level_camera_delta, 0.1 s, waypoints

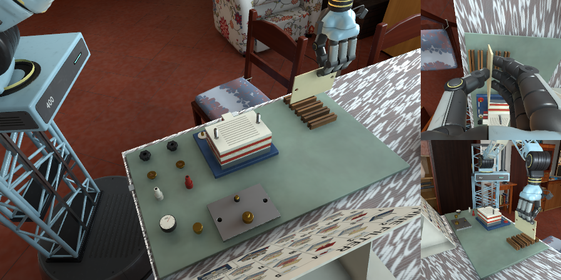R 309 524 773, 1 100 -1, 38 -2 -92, 0, tips 0 -12 175, 30 9 178, 0 9 177, -30 9 177. Base. Camera 709, -7 73 68, 100 9 0

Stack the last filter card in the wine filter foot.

R500440500489500495500t500517491i500491496m500492496r500492496 B501500500
